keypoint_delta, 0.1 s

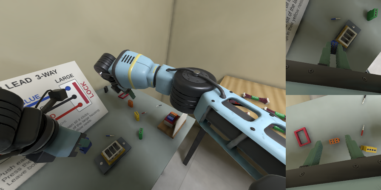R -74 328 459, 31 89 34, 74 0 -68, 54. L -178 290 166, 13 91 40, 95 0 -31, 14. Base. Camera 419, 0 59 81, 100 0 0

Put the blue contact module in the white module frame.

R499508501501501499502500500 L500500500496500501505500499 B500500500
